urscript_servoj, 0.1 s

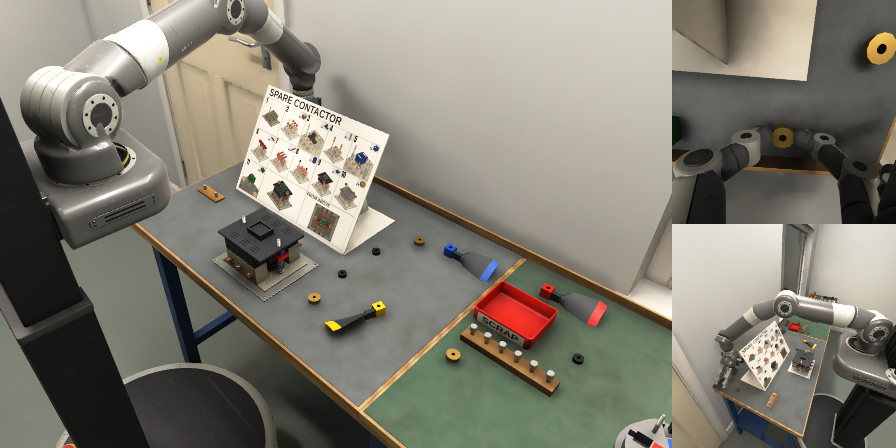R joints -20 74 1 56 -16 58 -90, 723 252 28, 0 0 -100, -9 100 0, 22, tips 0 -25 175, 30 121 160, 0 20 177, -30 121 160. Torso joints 826. Base. Camera -154 -890 831, 52 60 -60, 75 -66 -1
servoj([-0.3570, 1.2979, 0.0118, 0.9740, -0.2871, 1.0177, -1.5660])
rq_move(218)
set_thumb([0.000, -0.025, 0.175])
set_index([0.030, 0.121, 0.160])
set_middle([0.000, 0.020, 0.177])
set_ring([-0.030, 0.121, 0.160])
set_torso([0.826])
set_base([0.000, 0.000, 0.0000])

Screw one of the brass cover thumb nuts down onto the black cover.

servoj([-0.3606, 1.2548, 0.0107, 0.9681, -0.3030, 1.0755, -1.5863])
rq_move(245)
set_thumb([0.000, -0.014, 0.171])
set_index([0.030, 0.113, 0.166])
set_middle([0.000, 0.005, 0.171])
set_ring([-0.030, 0.114, 0.166])
